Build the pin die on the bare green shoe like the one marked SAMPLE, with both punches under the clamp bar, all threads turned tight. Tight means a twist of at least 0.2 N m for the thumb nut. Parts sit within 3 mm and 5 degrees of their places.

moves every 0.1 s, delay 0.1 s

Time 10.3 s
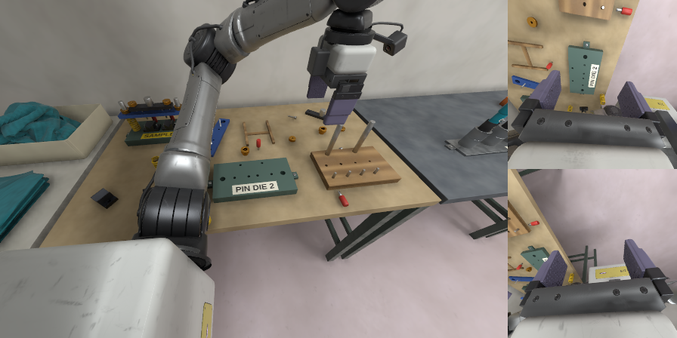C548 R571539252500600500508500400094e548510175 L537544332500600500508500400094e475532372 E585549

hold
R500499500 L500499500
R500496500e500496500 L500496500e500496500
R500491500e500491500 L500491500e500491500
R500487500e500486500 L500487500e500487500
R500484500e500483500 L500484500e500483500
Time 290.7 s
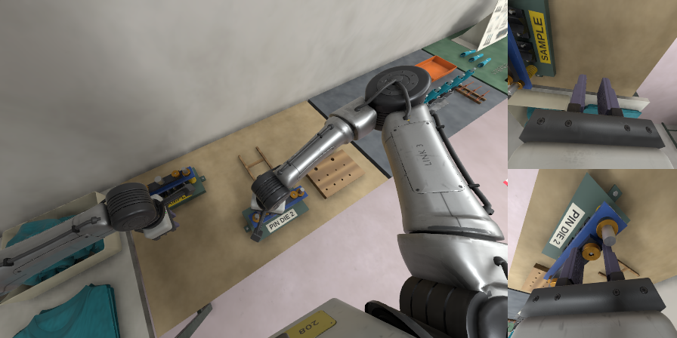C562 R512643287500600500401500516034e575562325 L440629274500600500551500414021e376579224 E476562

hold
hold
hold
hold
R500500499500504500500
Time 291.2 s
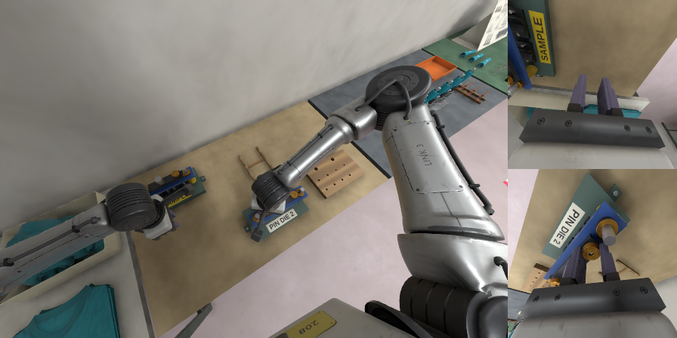C562 R512643287500600500401500516026e575562325 L440629274500600500551500414021e376579224 E476562

R501500499500524500500
R502500499500542500500
R501500499500532500500
R500500500500512500500
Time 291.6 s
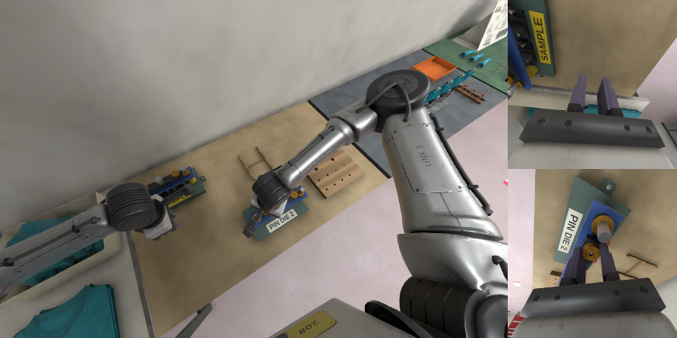C562 R512643287500600500412500547026e577565325 L440629274500600500551500414021e376579224 E476562

R500500500
hold
R500500500500505500500
R501500499500525500500e503504500
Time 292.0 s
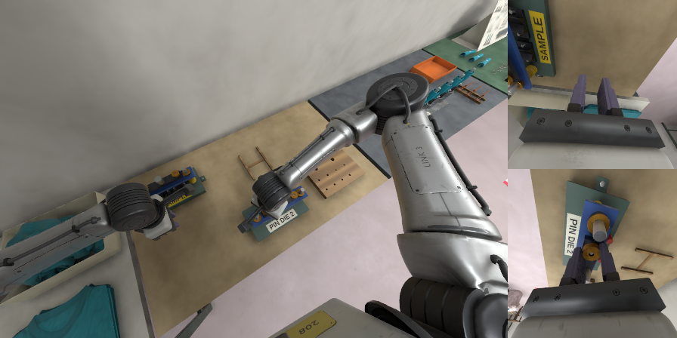C562 R513643287500600500417500556026e578566325 L440629274500600500551500414021e376579224 E476562

R502500498500547500500
R502500497500557500500
R502500496500559500500e506514499
R501500496500559500500e503511499
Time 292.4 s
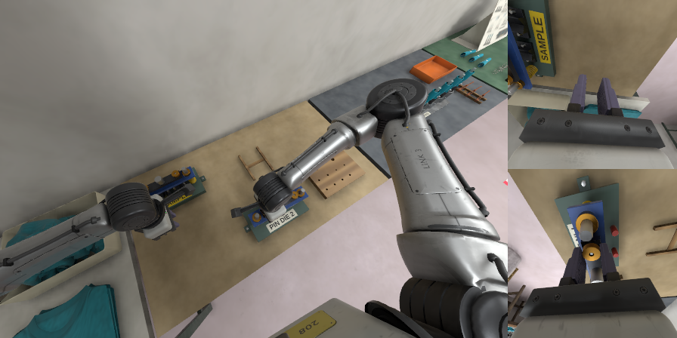C562 R513643286500600500460500592027e580570325 L440629274500600500551500414021e376579223 E476562

R500500496500554500500
R500500497499534500500
R500500499499513500500
hold
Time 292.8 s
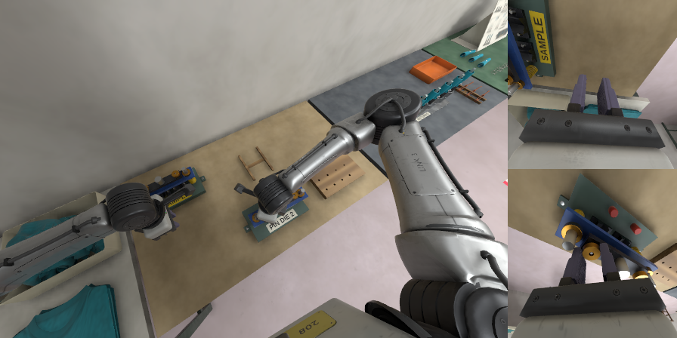C562 R513643285500600500531500595026e581574325 L440629274500600500551500414021e376579223 E476562

R500500499
R500500499500500500510
R500500499500500500508
hold
hold
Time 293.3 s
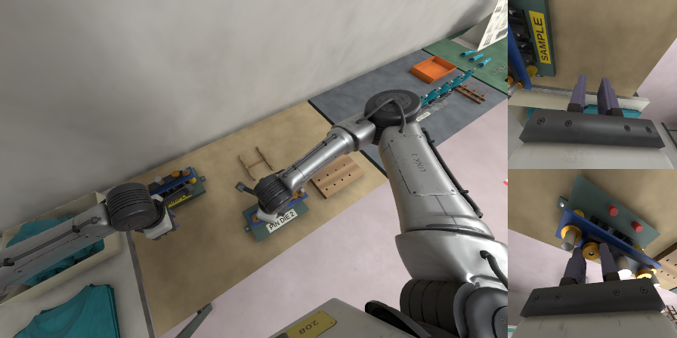C562 R513643285500600500533500594026e581575325 L440629274500600500551500414021e376579223 E476562

hold
hold
R500500501500496500500
R500500502500476500500
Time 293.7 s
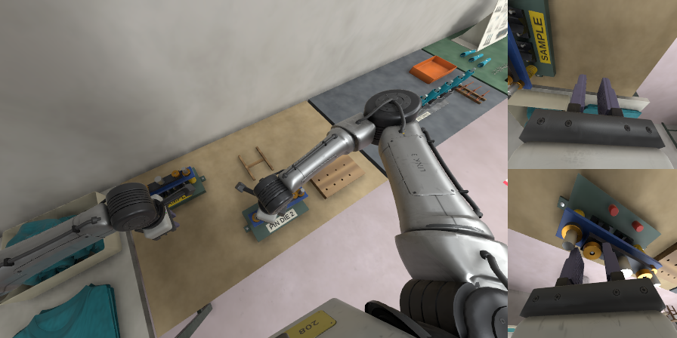C562 R513643285500600500533500595034e581575325 L440629274500600500551500414021e376579224 E476562

R500500504500454500500
R499500505500445500500e496484502
R499499504500443500500e493484501
R498499503500442500500e494485501
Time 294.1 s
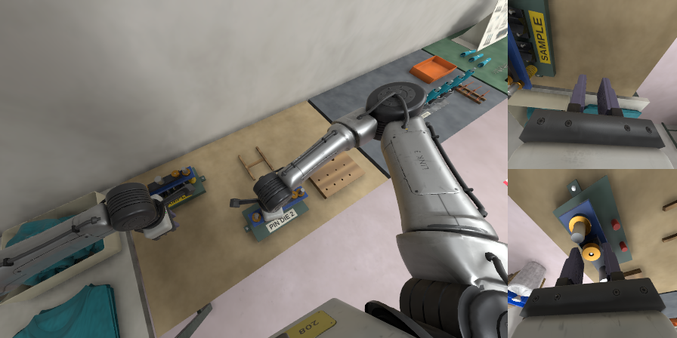C562 R513642286500600500466500594034e580570325 L440629274500600500551500414021e376578224 E476562

R498500502500447500500
R499500502500467500500
R500500501500488500500
R500500500
